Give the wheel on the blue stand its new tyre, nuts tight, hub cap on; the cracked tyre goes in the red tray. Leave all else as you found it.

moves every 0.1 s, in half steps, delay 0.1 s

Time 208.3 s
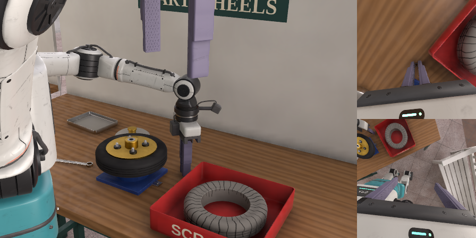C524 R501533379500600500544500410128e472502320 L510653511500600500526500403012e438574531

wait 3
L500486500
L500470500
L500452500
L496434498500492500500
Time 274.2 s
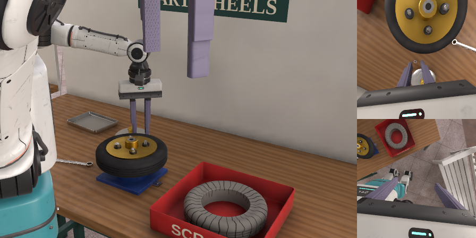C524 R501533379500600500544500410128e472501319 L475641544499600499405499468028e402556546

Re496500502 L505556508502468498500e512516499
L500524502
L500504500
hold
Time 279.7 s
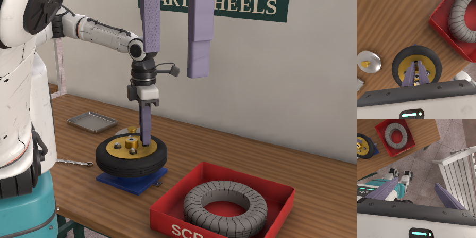C524 R501533379500600500544500410128e472501320 L481626508500600500510500400012e415548543

L500504500500610500500e502504500
L500504500500608500500
L500504500500608500500
L500504500500610500500e502504500
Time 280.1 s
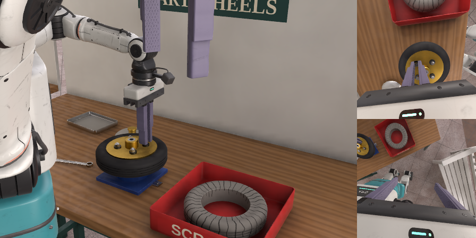C524 R501533379500600500544500410128e472501320 L481626508500600500434500425012e415549543

L500504500500610500500
L500504500500610500500
L500504500500608500500
L500504500500608500500e500502500
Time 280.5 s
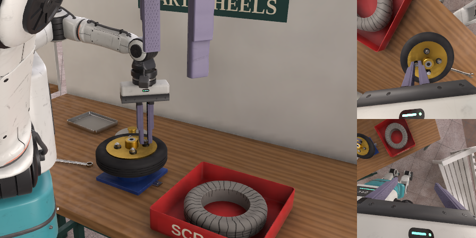C524 R501533379500600500544500410128e472501320 L481626508500600500400500499012e415551543

L500504500500610500500
L500504500500610500500
L502504500500610500500e498506502
L502504500500610500500
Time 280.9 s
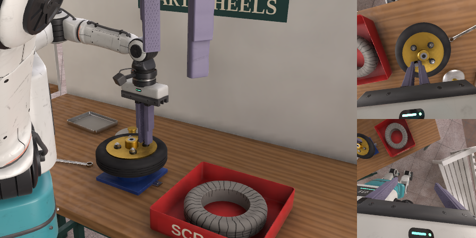C524 R501533379500600500544500410128e472501320 L481626508500600500431500573012e415551543

L502504500500608500500e496502502
L502504500500608500500
L502504500500602500510
L502504500498564500506
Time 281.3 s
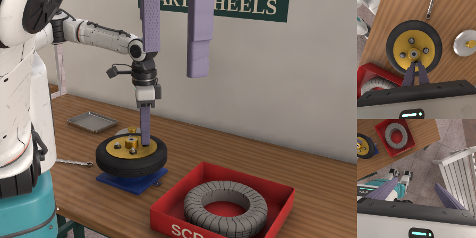C524 R501533379500600500544500410128e472501320 L481626508500600501506499600012e415552543

hold
L502504500500504500500
L500500500
hold
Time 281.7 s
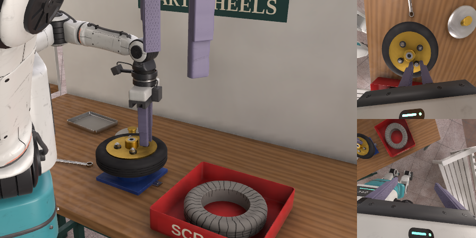C524 R501533379500600500544500410128e472501320 L481627508500600500525500597018e415553543

L500496500500494500500
L500482500500458500500e500486498
L500468500500418500500e496478498
L500476500500396500500e498482498
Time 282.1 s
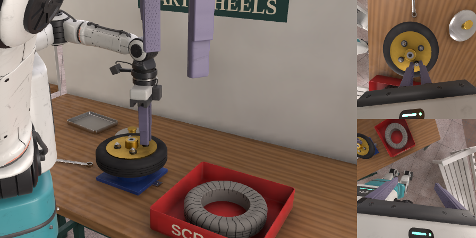C524 R501533379500600500544500410128e472501320 L481624508500600500502500600018e415550543

L500492498500386500500e502490498
L502500498500384500500e502492498
L500502500500384500500
L500500500500384500500
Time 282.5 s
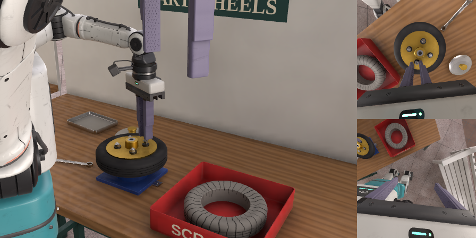C524 R501533379500600500544500410128e472502320 L481622508500600500425500567018e415548543

L502500498500384500500e504494498
L502500498500384500500
L502500498500384500500
L500500498500384500500e502492498
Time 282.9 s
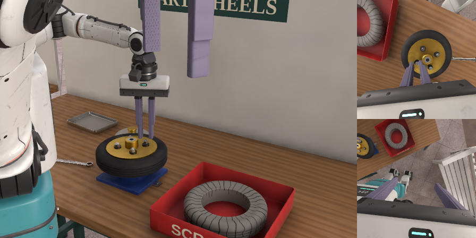C524 R501533379500600500544500410128e472501320 L482622508500600500401500484018e415548543

L500500500500384500500
L500500500500382500500e500490498
L500502498500382500500
L502500498500384500500e506490495
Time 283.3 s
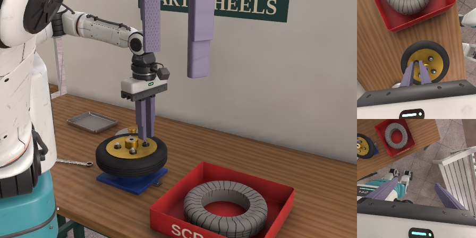C524 R501533379500600500544500410128e472501320 L482622508500600500451500413018e415546542

L502500500500384500500
L500500500500384500500e500490498
L500500498498384500500
L500500498498384500500
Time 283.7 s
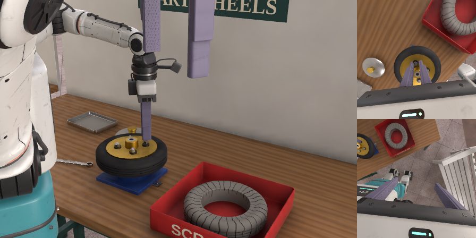C524 R501533379500600500544500410128e472501320 L482622508500600500537500407018e416544541

L502500498500384500500e504488496
L502500500500384500500
L500502500500384500500
L496516504500390500500e500494498
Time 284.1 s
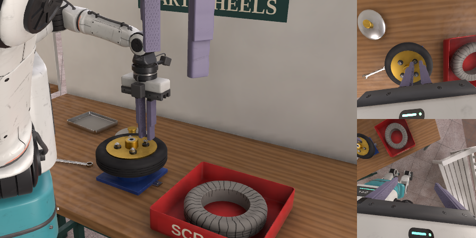C524 R501533379500600500544500410128e472501320 L482622507500600500596500470018e416542541

L495528509500404500482e496496500
L497520506500442500500
L498506502500480500500
hold
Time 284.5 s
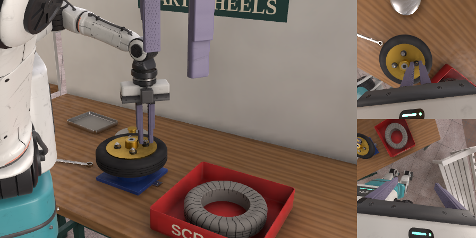C524 R501533379500600500544500410128e472501320 L481626508500600500596500527012e416542541

L500500500500508500500
L500500500500550500500
L500502500500592500500
L500502502500610500500e500508502
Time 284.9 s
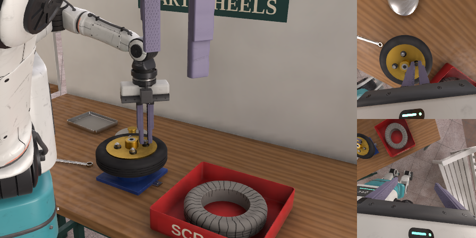C524 R501533379500600500544500410128e472501320 L481626508500600500600500502012e416543541

L502502502500614500500
L502502502500614500500
L502502500500612500500e498506502
L502502500500614500500
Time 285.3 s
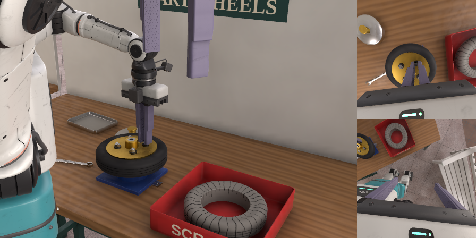C524 R501533379500600500544500410128e472501320 L481626508500600500566500425012e415545542

L502502500500614500500
L502502500498614500500e498506502
L502502500498614500500
L502502500500614500500
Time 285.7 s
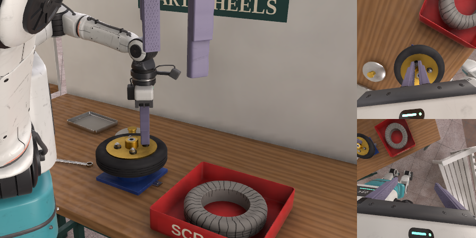C524 R501533379500600500544500410128e472501320 L481626509500600500485500401012e415546542

L502502500500614498500e500504500
L502502498500614500500
L502502498500614500500
L502502498498614500500e498506502
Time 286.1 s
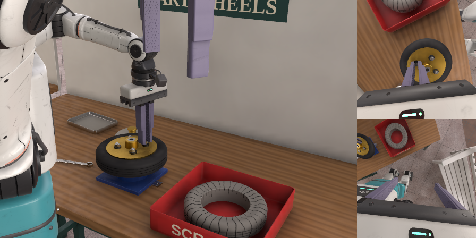C524 R501533379500600500544500410128e472502320 L481626509500600501414500448012e415548542

L502502498498614500500
L502502498500614500500
L502502498500614500500e498504502
L500502498498614500500
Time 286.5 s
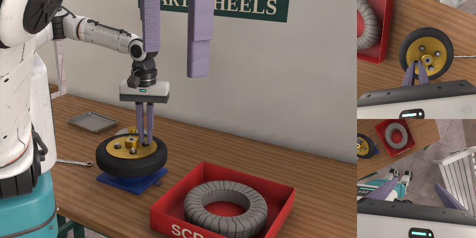C524 R501533379500600500544500410128e472501320 L481626509500600501405500532012e415549543

L500502498498614500500
L500502498500612500500e500502500
L500502498500614500500
L500502498498614500500
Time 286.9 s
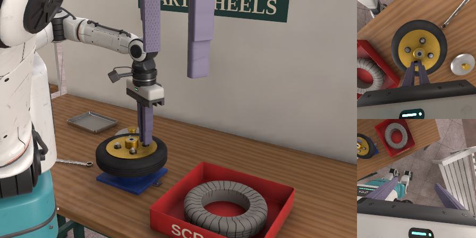C524 R501533379500600500544500410128e472501320 L481626509500600501464499593012e415550543

L500502498498606500500e500502500
L500502500500566500500
hold
hold
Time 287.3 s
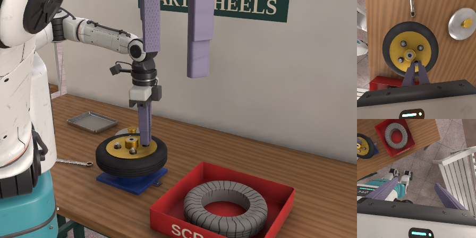C524 R501533379500600500544500410128e472501320 L481626508500600500525500597012e415550543

hold
L500502500500500500510
L500502500500500500506
hold
hold
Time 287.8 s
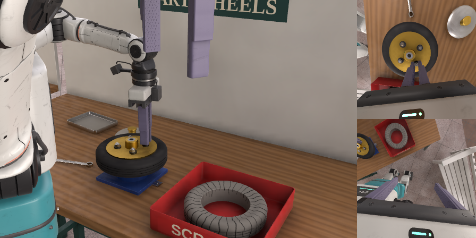C524 R501533379500600500544500410128e472501320 L481626508500600500525500597022e415550543

L500490500500476500500
L500474500500436500500
L500472500500406500500
L500484500500392500500e500488498
